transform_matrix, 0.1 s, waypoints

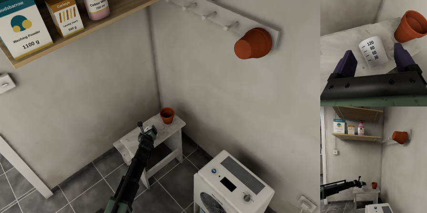R 489 -592 584, 69 -54 -48, -37 -83 41, 81. Base. Camera -378 -124 1878, 56 -37 -74, -63 -77 -9
matrix: 0.624 -0.369 0.688 0.489 0.107 -0.833 -0.543 -0.592 0.774 0.413 -0.480 0.584; gripper: 0.081
base: 0.000 0.000 0.000

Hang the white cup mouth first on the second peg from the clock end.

matrix: 0.526 -0.241 0.815 0.460 0.021 -0.955 -0.296 -0.606 0.850 0.173 -0.497 0.580
base: 0.001 0.000 0.000
